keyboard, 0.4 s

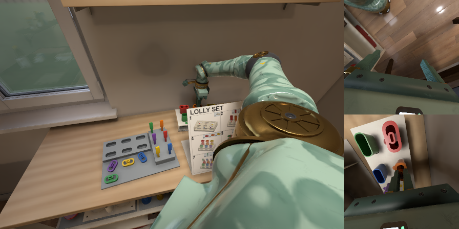R 151 503 637, -1 100 0, -11 0 99, 11. L -470 619 -273, 0 100 0, -58 0 -81, 110. Base. Head -54 43. Camera 1416, 0 68 74, 100 0 0

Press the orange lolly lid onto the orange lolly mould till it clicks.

R> r16 x11
